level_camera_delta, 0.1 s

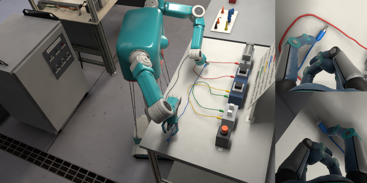R -31 1378 845, -24 84 -49, 38 54 75, 0, tips 0 16 97, 23 0 123, 0 -16 72, -23 0 123. L 262 1377 1408, 35 83 43, 51 -55 66, 0, tips 0 -16 97, 23 0 123, 0 16 72, -23 0 123. Base. Camera 1437, -12 75 65, 99 16 0

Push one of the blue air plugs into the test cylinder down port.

R496509495500500500500t500508488i500500500m500499508r500500500 L505510506t500493488i501500500m500501507r500500500
